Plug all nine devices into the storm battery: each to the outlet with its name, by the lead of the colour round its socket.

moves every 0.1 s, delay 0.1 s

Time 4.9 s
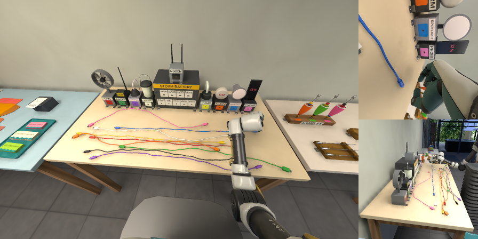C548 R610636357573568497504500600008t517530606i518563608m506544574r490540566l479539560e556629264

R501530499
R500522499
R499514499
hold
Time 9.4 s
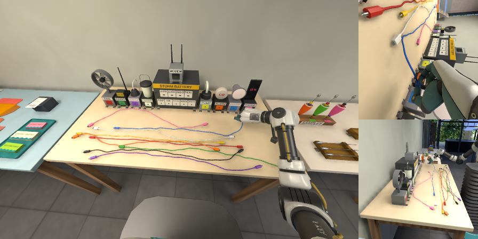C548 R589632372507568573400501509002t518534607i518557608m506545562r490544555l478542550e589615262

hold
hold
hold
R499498499
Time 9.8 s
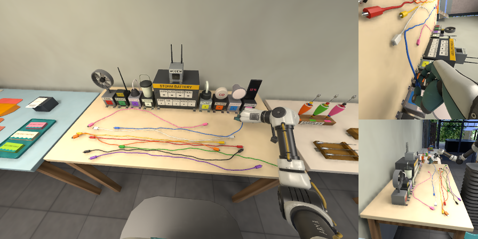C548 R589632372507568573400501509002t518534606i519557608m506545562r490544555l478542550e588615263

R498497498
hold
hold
R499498499500499500500
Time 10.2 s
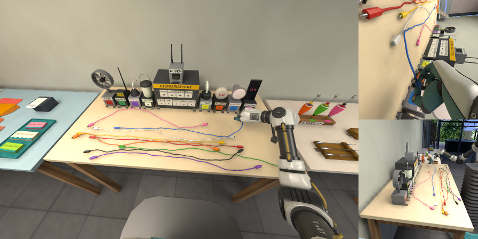C548 R589632371507568573400501509002t518534606i519557608m506545562r490544555l478542550e589615262

hold
hold
B503500500
B512500500
